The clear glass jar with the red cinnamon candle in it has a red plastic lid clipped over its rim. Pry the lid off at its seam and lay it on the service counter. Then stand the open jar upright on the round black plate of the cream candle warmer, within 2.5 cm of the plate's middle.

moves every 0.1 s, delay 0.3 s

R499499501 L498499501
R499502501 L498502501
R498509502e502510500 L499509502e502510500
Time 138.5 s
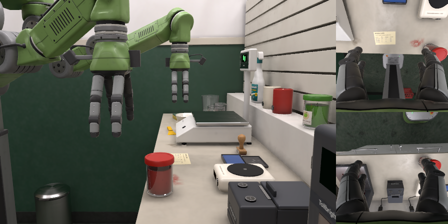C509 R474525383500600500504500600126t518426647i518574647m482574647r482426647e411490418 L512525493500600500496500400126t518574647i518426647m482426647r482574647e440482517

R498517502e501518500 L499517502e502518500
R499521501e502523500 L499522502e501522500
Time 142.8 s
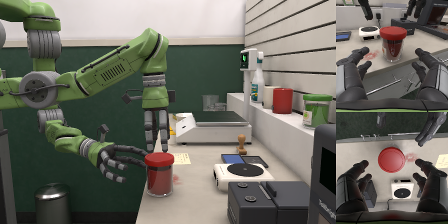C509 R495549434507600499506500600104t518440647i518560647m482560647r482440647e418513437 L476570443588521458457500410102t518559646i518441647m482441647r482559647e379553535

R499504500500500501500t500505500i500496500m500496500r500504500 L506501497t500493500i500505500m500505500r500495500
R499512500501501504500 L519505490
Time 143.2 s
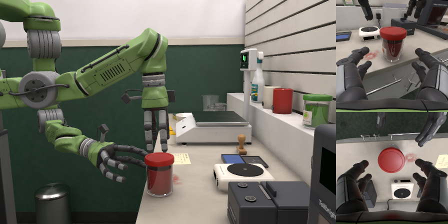C509 R494549434507600499506500600104t518440647i518560647m482560647r482440647e418513437 L476570443588521458457500410101t518559646i518441647m482441647r482558647e379553535

R500519499500500502500i500496500m500496500r500504500 L530507485i500505500m500505500r500495500
R499514500500500501500t500502500i500496500m500496500r500504500 L521505490t500499500i500505500m500505500r500495500
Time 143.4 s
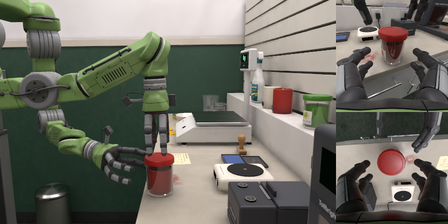C509 R494551434504600500507500600097t518444647i518557647m482557647r482443647e418514437 L479571441588520458457500410093t518554646i518445646m482445646r482555646e382553532

R498507501t500503500i500496500m500496500r500504500 L511502495t500497500i500505500m500505500r500495500
R497502502t500503500i500495500m500495500r500505500 Lt500496500i500505500m500505500r500495500
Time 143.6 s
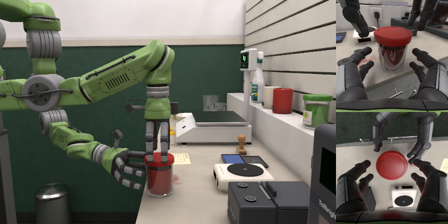C509 R494557434500600500507500600093t518445647i518555647m482555647r482445647e420515437 L489573436588520458457500410088t518552646i518448646m482448646r482552646e386553526

Rt500503500i500495500m500495500r500505500 Lt500496500i500505500m500505500r500495500
Rt500503500i500495500m500495500r500505500 Lt500496500i500505500m500505500r500495500
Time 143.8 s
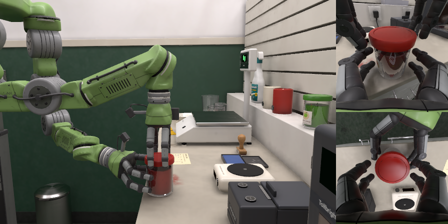C509 R495560433500600500507500600090t518446647i518552647m482552647r482448647e420517437 L493575434588521458457500410085t518552646i518451646m482451646r482549646e390552522

Rt500503500i500495500m500495500r500505500 Lt500497500i500505500m500505500r500495500
Rt500503500i500495500m500495500r500505500 Lt500497500i500505500m500505500r500495500
